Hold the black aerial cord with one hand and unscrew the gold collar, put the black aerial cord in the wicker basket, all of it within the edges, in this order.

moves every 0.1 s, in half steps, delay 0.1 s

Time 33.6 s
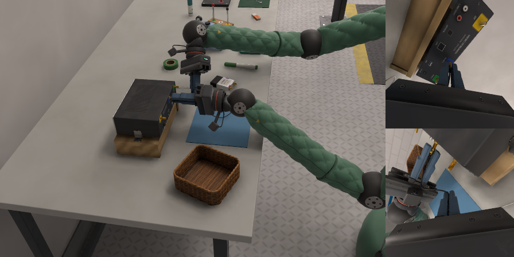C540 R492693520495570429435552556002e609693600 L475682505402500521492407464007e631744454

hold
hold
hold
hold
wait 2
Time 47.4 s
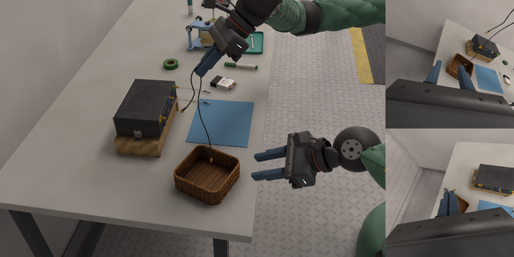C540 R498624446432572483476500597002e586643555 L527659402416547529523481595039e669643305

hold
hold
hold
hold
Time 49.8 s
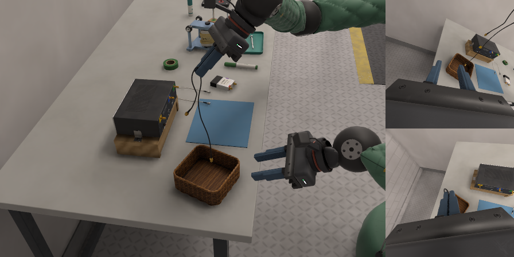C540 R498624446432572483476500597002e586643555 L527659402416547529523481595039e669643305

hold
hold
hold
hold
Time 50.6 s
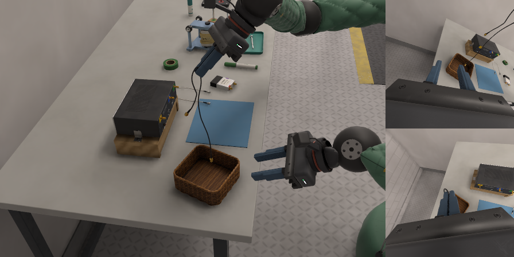C540 R498624446432572483476500597002e586643555 L527659402416547529523481595039e669643305

hold
hold
hold
hold
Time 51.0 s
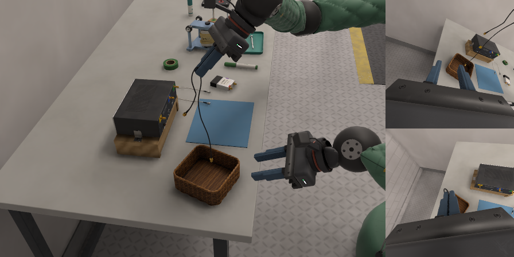C540 R498624446432572483476500597002e586643555 L527659402416547529523481595039e669643305

hold
hold
hold
hold
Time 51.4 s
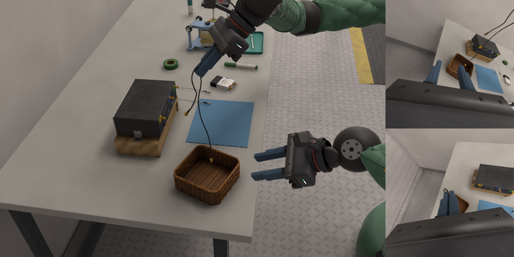C540 R498624446432572483476500597002e586643555 L527659402416547529523481595039e669643305

hold
hold
hold
hold
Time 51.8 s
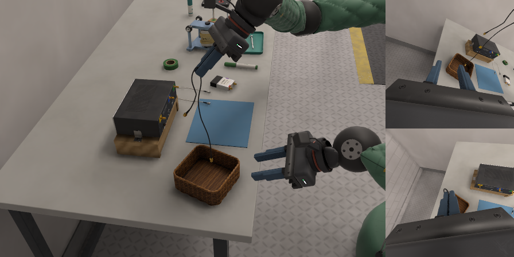C540 R498624446432572483476500597002e586643555 L527659402416547529523481595039e669643305

hold
hold
hold
hold
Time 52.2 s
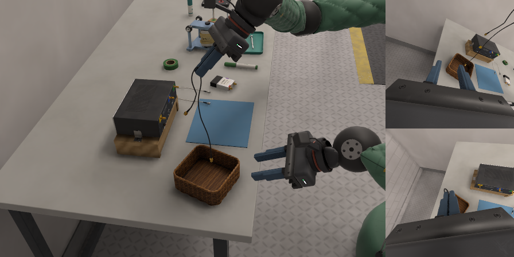C540 R498624446432572483476500597002e586643555 L527659402416547529523481595039e669643305

hold
hold
hold
hold
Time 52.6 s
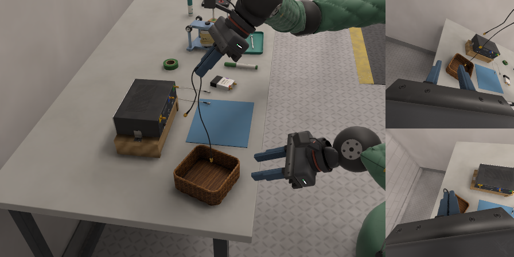C540 R498624446432572483476500597002e586643555 L527659402416547529523481595039e669643305

hold
hold
hold
hold
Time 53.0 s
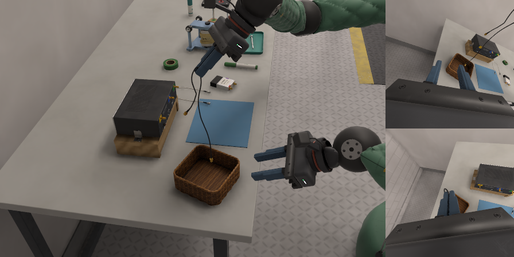C540 R498624446432572483476500597002e586643555 L527659402416547529523481595039e669643305

hold
hold
hold
hold
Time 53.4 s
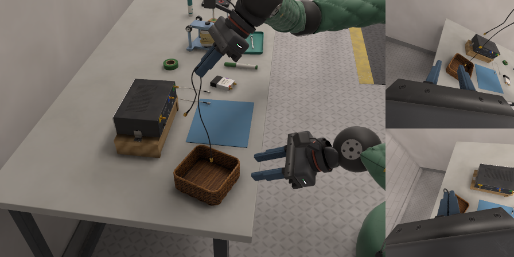C540 R498624446432572483476500597002e586643555 L527659402416547529523481595039e669643305

hold
hold
hold
hold
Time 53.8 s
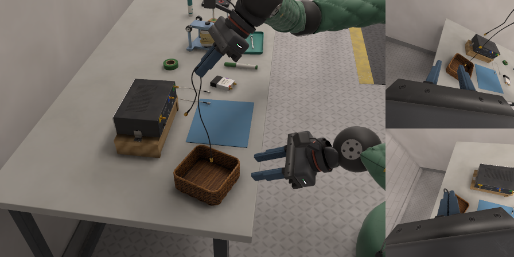C540 R498624446432572483476500597002e586643555 L527659402416547529523481595039e669643305

hold
hold
hold
hold
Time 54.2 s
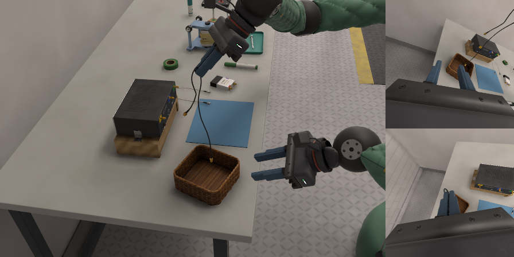C540 R498624446432572483476500597002e586643555 L527659402416547529523481595039e669643305

hold
hold
hold
hold
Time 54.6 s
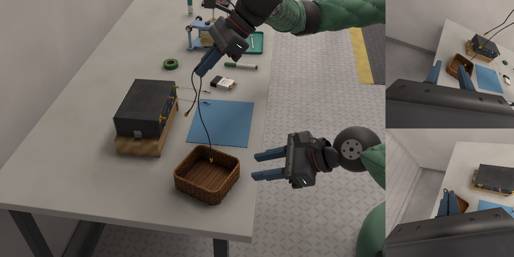C540 R498624446432572483476500597002e586643555 L527659402416547529523481595039e669643305

hold
hold
R498504523500500497500
R494516544501500494500
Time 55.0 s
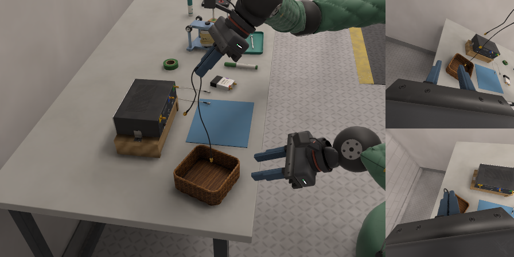C540 R498624447433572483475500597002e586644557 L527659402416547529523481595039e669643305

R492532556501500492500
R495548556502500490500
R497562541504500489500
R505570522503500487500
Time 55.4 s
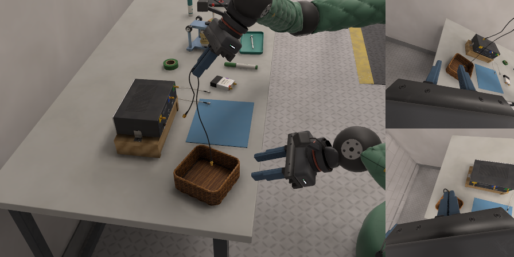C540 R496633458437576484476500597002e587650564 L527659402416547529523481595039e669643305

R513574503501502489500e507546489
R522574489500504490500e508550481 L503496500
R526574481498506491500e507546476
R526570478498508491500e509546477
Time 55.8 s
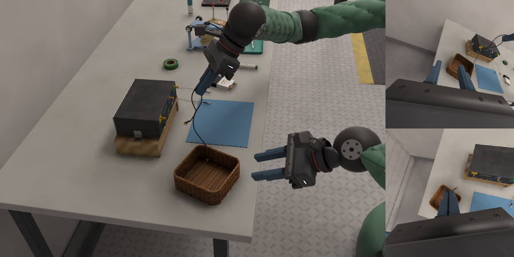C540 R498650457444581486478501597002e589660564 L527659402416547529523481595039e670643305

R526568478495508491500
R527570476495510491500
R524568472495512491500
R521566469494514489500
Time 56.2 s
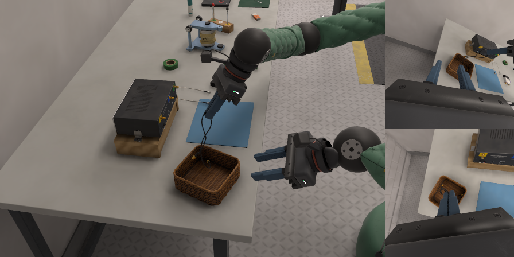C540 R503666452448585487485506599001e591669560 L527659402416547529523481595039e669643305

R515564467489522486500
R502554467486530486500 L503496503
R493546467483538486500e503506443 L503496503
R487540469480546485500e498490447
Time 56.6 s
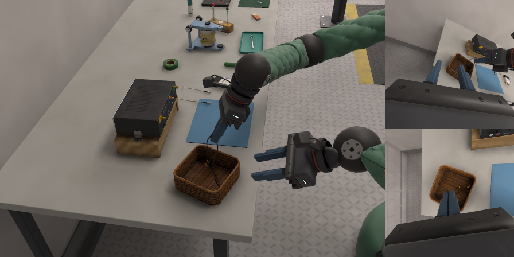C540 R505680444455589489505515599001e593674551 L527659402416547529523481595039e669643305

R484532477479550487500e496480457
R480532485479552487500e500490456
R476528496477552488500e499490462
R475528505477556488500e499488470
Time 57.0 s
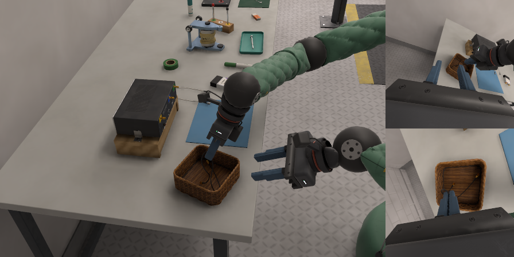C540 R500689439461592490543527586001e592672544 L527659402416547529523481595039e669643305

R473524512478556489500
R476526515480556488500
R484530518483554488500e504502473
R489540522484552490500e501500486
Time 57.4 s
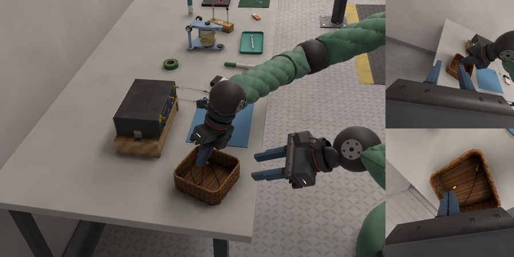C540 R494695442467594491577532555001e593673541 L527659402416547529523481595039e669643305

R493544524487544490500e505508488
R501542520491532492500
R504532515493522495500
R503522510497512497500
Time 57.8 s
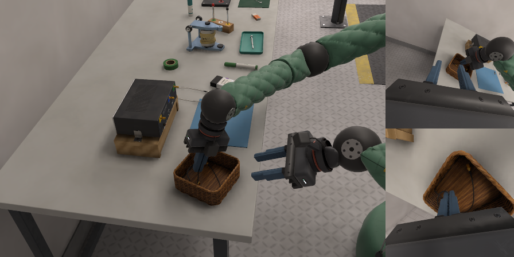C540 R493705446470595493591530527001e594676542 L527659402416547529523481595039e669643305

R505510506499504498500
R504500502
R503496503500500500500
hold
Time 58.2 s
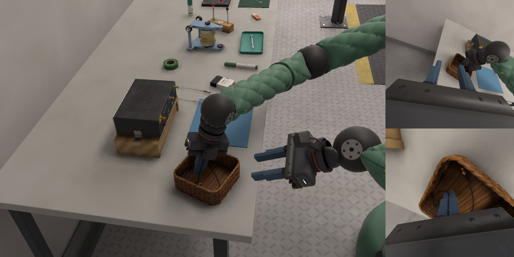C540 R493708447471596493593530523001e594677542 L527659402416547529523481595039e669643305

R503496500
hold
hold
hold
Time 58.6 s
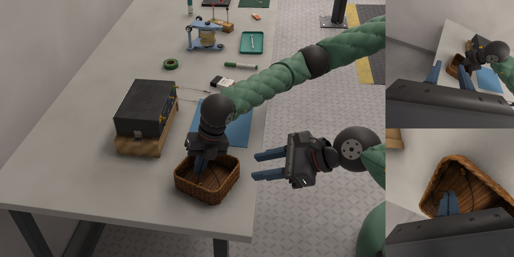C540 R493708447471596493593529523001e594677542 L527659402416547529523481595039e669643305

hold
hold
hold
hold
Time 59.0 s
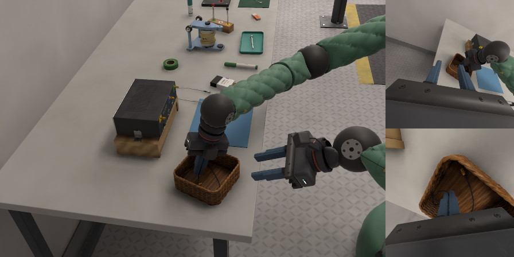C540 R493708447471596493593529523001e594677542 L527659402416547529523481595039e669643305

hold
hold
hold
hold
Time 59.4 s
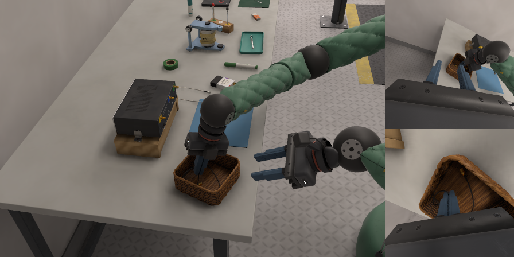C540 R493708447471596493593529523001e594677542 L527659402416547529523481595039e669643305

hold
hold
hold
hold
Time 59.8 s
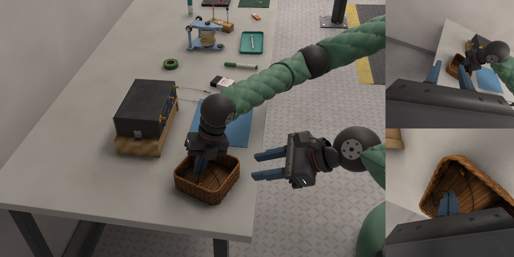C540 R493708447471596493593529523001e594677542 L527659402416547529523481595039e669643305

hold
hold
hold
hold
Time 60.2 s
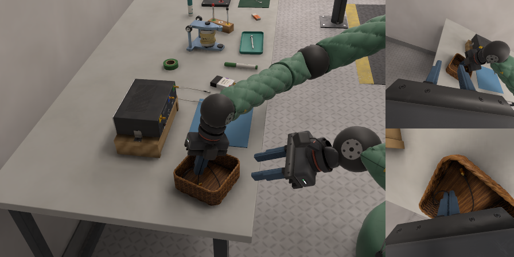C540 R493708447471596493593529523001e594677542 L527659402416547529523481595039e669643305

R503496503500500500520
hold
hold
R503496500
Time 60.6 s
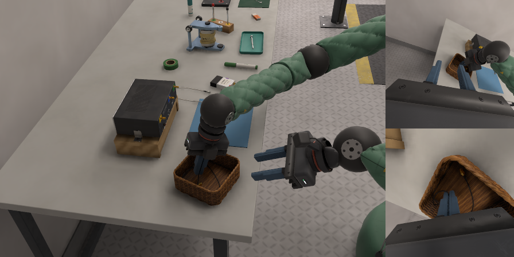C540 R493708447472596493593529524014e594677542 L527659402416547529523481595039e669643305

hold
hold
R504492502
R508480504
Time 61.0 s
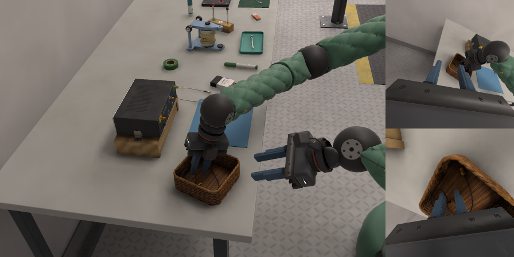C540 R493708447472596493593529524021e594677542 L527659402416547529523481595039e669643305

R511466504
R515454506
R518442506
R522430505
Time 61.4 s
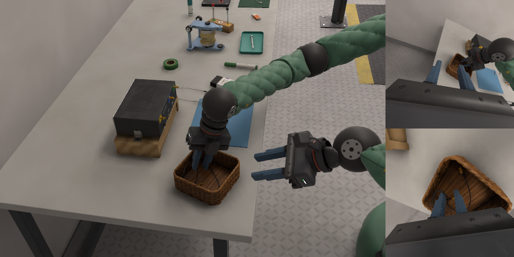C540 R495700447471596493593529523021e593675545 L527659402416547529523481595039e669643305

R525420505
R528410508
R529412510
R528414508e485446507
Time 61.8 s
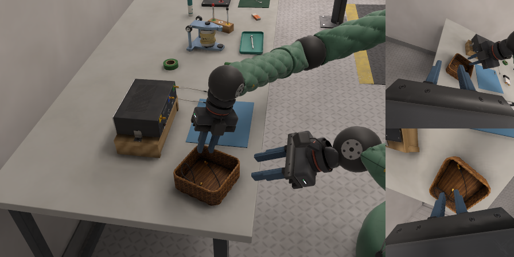C540 R500683449471596493593530523021e591668548 L527659402416547529523481595039e669643305

R525422505e486442509
R519436505e492460496
R514456504
R508478504
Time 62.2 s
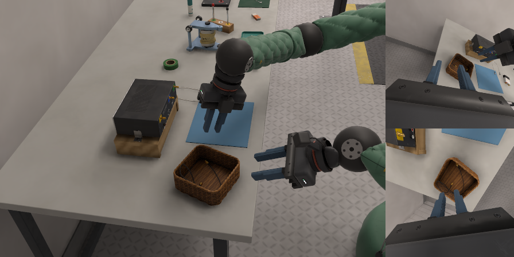C540 R505668450471595493593530523021e589660551 L527659402416547529523481595039e669643305

hold
hold
hold
hold
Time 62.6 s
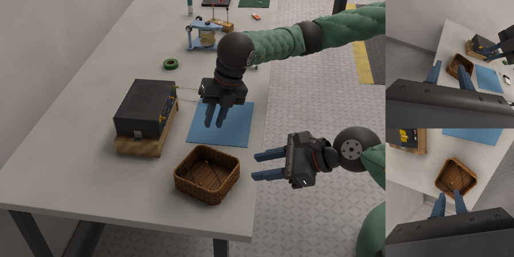C540 R505667450472596493593529523021e589659551 L527659402417547529523481595039e669643305

hold
hold
R495510497501492502496
R485524494504482502500
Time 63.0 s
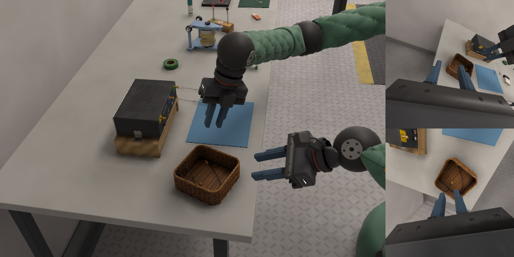C540 R505667450471596493592529524021e589660551 L527659402416547529523481595039e669643305

R478536492507476502500
R474540490508472504500
R473544489509468505500
R471546487509468505500
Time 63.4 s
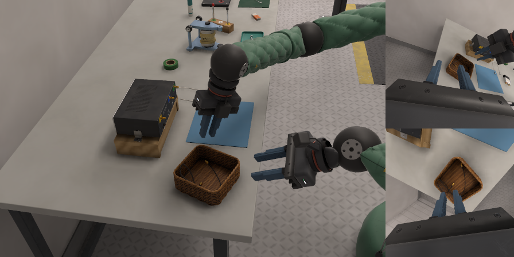C540 R499676447471595493585529543017e589659548 L527659402416547529523481595039e669643305

R471546487508468504500
R473546489508470504500
R474548490508476504500
R475550492505480503500
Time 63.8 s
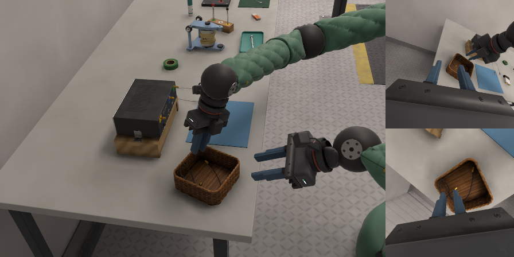C540 R492688444470595493572527563017e589660543 L527659402416547529523481595039e669643305

R481550492503488503500
R485548497
R492534499
R497524503500500500482
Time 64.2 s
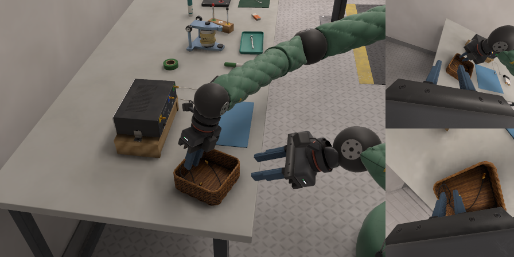C540 R488700443470595493567527569017e590662540 L527659402416547529523481595039e669643305

R501508502
hold
hold
R503496500
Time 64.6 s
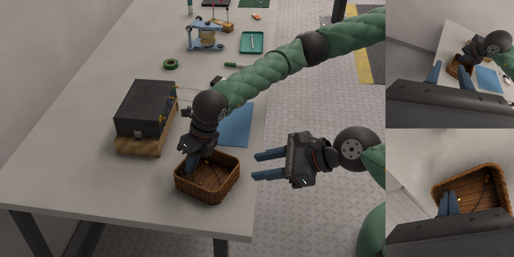C540 R487701443470595493567527569001e590663539 L527659402416547529523481595039e669643305

hold
hold
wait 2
R505504503
R508516506500502500500
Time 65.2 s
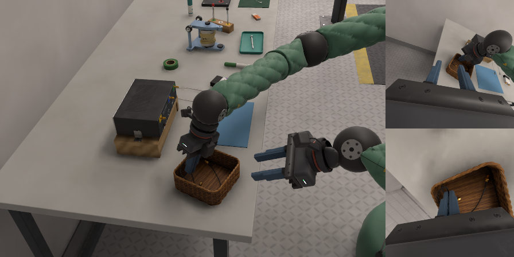C540 R487701442470595493567527569001e590663539 L527659402416547529523481595039e669643305

R515526511497504500500
R521528516497506500500
R525524524497508500500
R529516526496510498500
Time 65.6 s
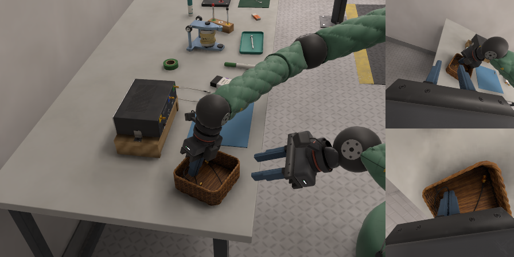C540 R490708445470595493570527566001e591669545 L527659402416547529523481595039e669643305

R530510527497512497500
R529504523497512497500e508526506
R521498516497508497500e507518499
R516500513497506497529
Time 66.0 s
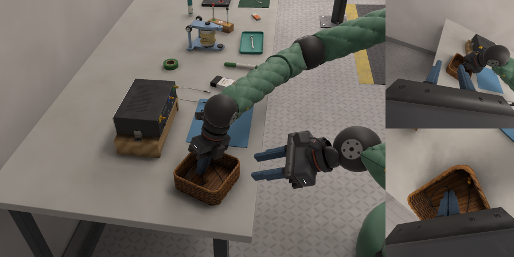C540 R496710450471595493575528560001e593675551 L527659402416547529523481595039e669643305

hold
hold
hold
hold
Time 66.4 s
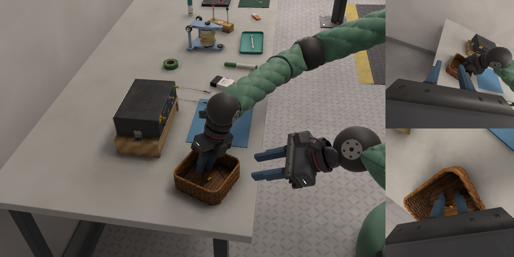C540 R497710451472596493577527558030e593675552 L527659402416547529523481595039e669643305

hold
hold
hold
hold
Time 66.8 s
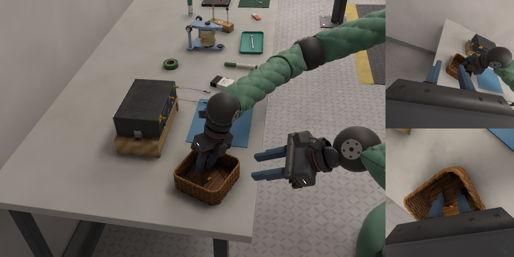C540 R497710451472596493577527558030e593675552 L527659402416547529523481595039e669643305

hold
hold
hold
hold
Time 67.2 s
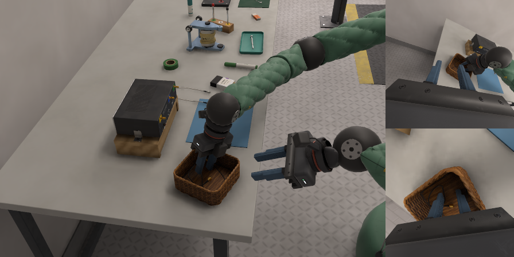C540 R497710451472596493577527558030e593675552 L527659402416547529523481595039e669643305

R498494494
R493488485
R492476484
R494466487
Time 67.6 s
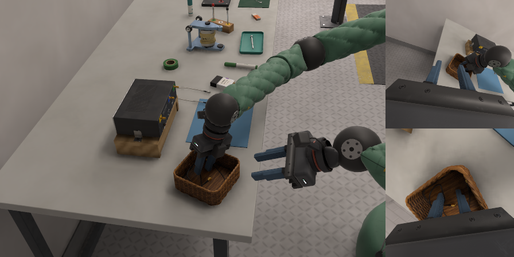C540 R496709449472596493577527558030e592673549 L527659402416547529523481595039e669643305

R501456494
R507444499
R515430503
R524420507
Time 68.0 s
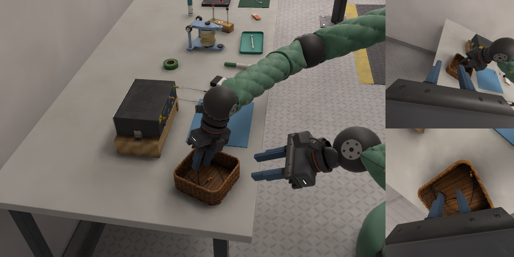C540 R496699447472596493577527558030e591667549 L527659402416547529523481595039e669643305

R532412510
R537410514
R539408512
R537414511
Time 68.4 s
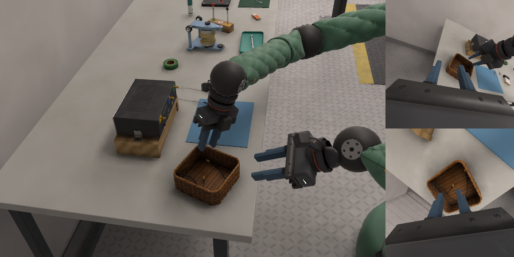C540 R502680449471595492577528558030e589661554 L527659402416547529523481595039e669643305

R530430509
R522448508e497486490
R514472504
R507490502
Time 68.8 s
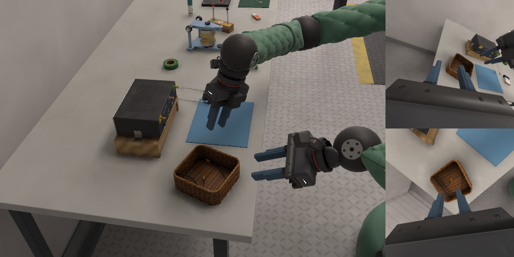C540 R508667451471596493577527558030e588657556 L527659402416547529523481595039e669643305

hold
hold
hold
hold
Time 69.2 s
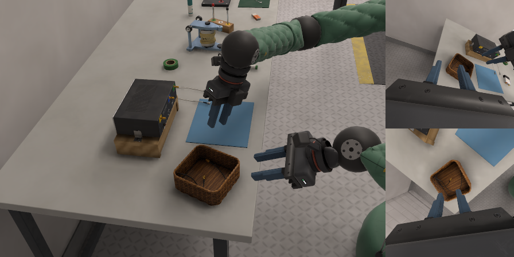C540 R508667451472596493577527558030e588657556 L527659402416547529523481595039e669643305

hold
hold
hold
hold
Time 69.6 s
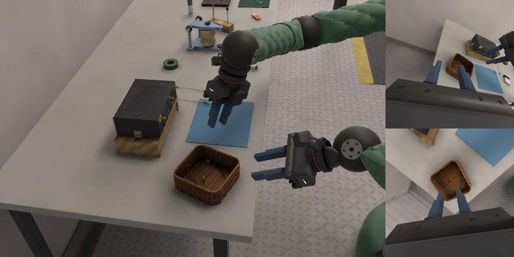C540 R508667451472596493577527558030e588657556 L527659402416547529523481595039e669643305

hold
hold
hold
hold
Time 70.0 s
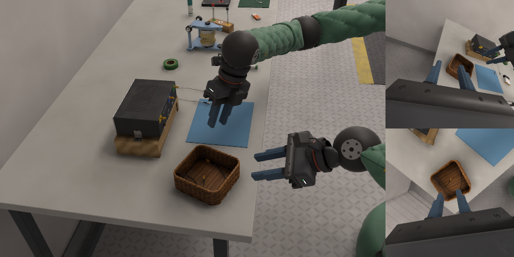C540 R508667451472596493577527558030e588657556 L527659402416547529523481595039e669643305

done
